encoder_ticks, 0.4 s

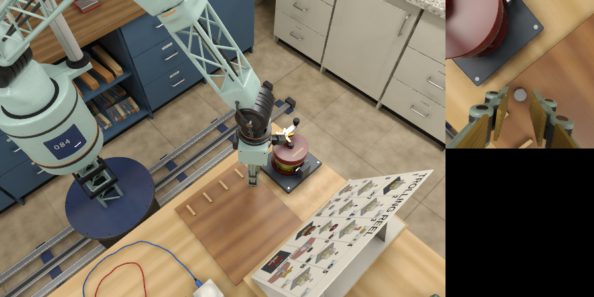R joints -31 49 100 0 30 -10, 716 408 67, 0 0 -100, 65 -76 0, 33. Torso joints 234. Camera 1101 30 1056, -45 31 -83, 65 75 -7
1697,2611,3191,2043,2390,1939,33,234

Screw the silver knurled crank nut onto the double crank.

1697,2614,3192,2041,2385,1942,33,234
